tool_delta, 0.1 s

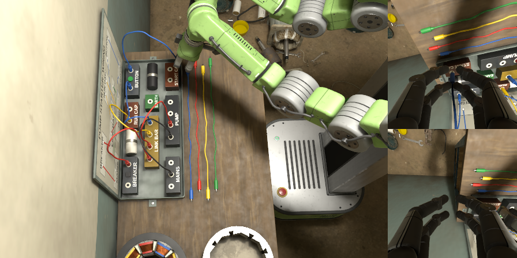R -12 1138 781, -26 97 -3, 9 -1 -100, 13, tips 18 -14 147, 18 14 147, -18 15 147, -18 -14 147. L -55 1155 636, -24 97 5, -23 -1 -97, 12, tips 18 14 147, 18 -14 147, -18 -8 146, -18 9 146. Base. Camera 1274, -2 94 33, 100 2 0

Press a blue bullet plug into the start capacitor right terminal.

R500502499501500500501t500500500i500500500m500501500r500500500 L480501524501499500501t500500500i500500500m499509496r497491496 B500500500
